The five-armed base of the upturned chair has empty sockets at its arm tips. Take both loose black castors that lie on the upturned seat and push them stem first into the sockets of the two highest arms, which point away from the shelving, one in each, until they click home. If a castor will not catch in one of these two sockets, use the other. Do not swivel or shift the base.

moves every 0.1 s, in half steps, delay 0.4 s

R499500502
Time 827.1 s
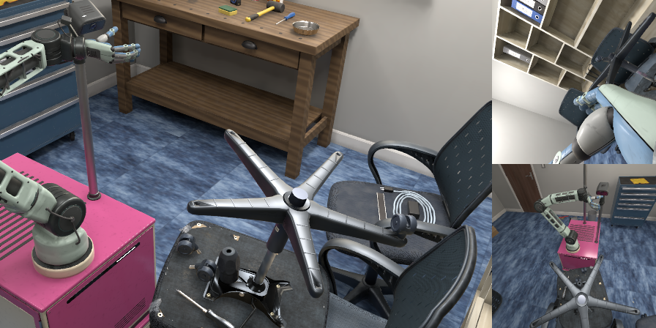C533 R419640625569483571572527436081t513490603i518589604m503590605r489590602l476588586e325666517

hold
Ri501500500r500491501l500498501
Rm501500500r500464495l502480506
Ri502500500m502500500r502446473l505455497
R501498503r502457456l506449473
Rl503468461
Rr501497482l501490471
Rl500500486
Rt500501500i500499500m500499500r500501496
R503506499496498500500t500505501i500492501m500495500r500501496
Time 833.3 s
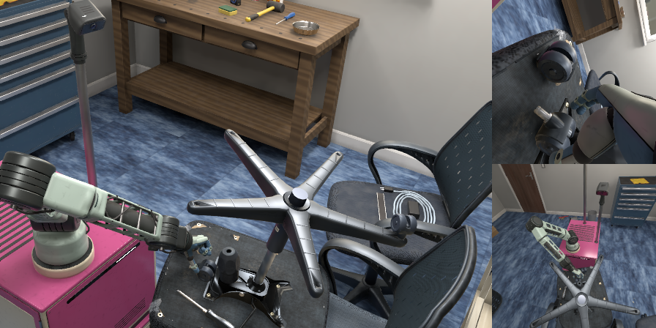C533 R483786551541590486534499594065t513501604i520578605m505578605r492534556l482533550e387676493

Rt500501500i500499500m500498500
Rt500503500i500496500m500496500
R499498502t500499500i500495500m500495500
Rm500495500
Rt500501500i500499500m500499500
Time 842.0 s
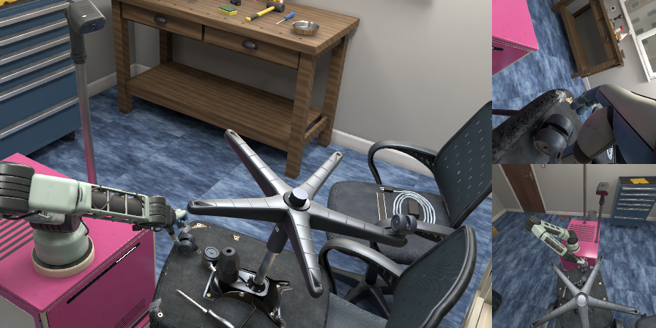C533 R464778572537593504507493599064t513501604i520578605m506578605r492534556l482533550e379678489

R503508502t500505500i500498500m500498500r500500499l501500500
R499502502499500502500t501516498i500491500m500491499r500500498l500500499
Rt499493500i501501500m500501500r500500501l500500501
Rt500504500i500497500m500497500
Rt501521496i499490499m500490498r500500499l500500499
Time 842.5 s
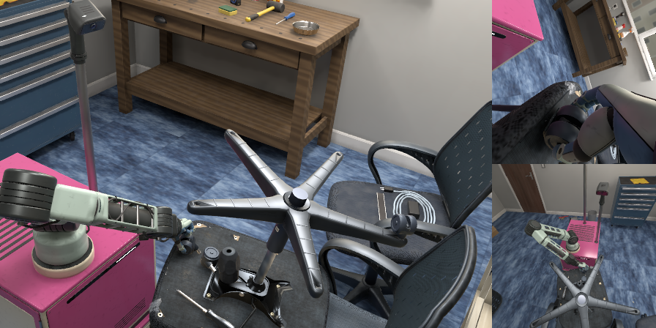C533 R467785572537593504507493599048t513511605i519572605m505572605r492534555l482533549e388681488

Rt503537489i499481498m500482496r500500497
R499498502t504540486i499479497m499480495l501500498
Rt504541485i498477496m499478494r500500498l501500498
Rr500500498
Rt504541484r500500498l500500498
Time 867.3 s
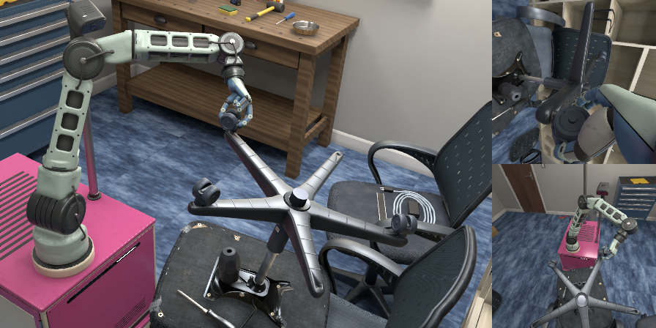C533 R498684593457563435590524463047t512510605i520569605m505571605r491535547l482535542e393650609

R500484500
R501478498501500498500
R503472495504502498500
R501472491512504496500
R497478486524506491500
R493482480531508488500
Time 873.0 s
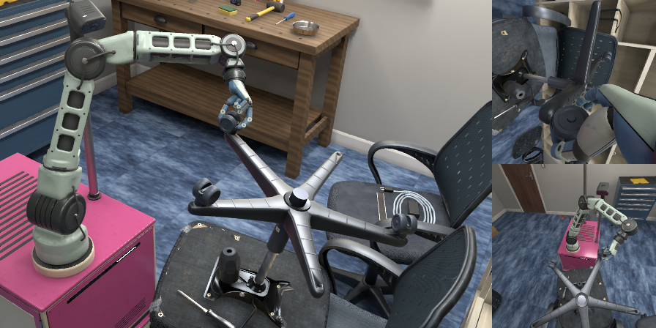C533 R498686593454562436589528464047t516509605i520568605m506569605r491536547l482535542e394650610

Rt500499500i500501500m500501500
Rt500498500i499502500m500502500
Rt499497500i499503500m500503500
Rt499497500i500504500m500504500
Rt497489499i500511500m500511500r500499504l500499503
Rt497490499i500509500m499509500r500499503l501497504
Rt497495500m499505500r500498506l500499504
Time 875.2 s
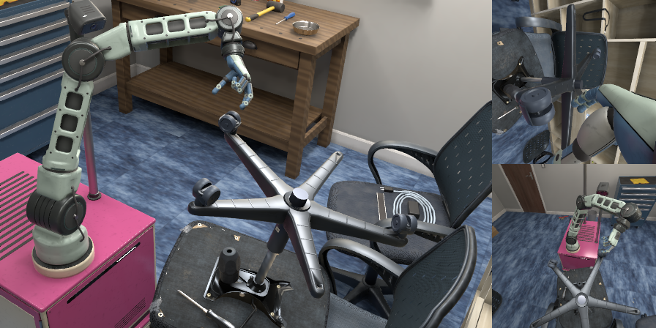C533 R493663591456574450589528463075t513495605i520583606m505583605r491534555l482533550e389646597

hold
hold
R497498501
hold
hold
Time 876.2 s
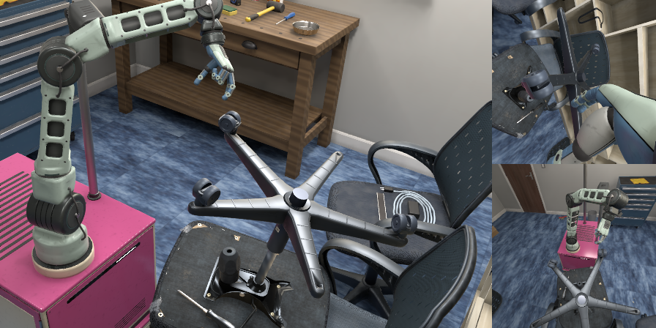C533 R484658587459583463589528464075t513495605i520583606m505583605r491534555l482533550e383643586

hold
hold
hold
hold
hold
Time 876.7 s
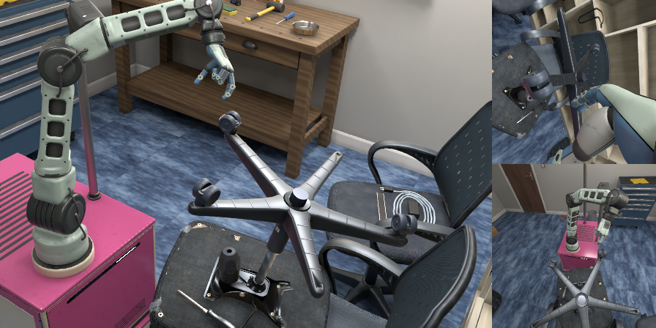C533 R484658587459583463589528464075t513495605i520583606m505583605r491534555l482533550e383643586

done
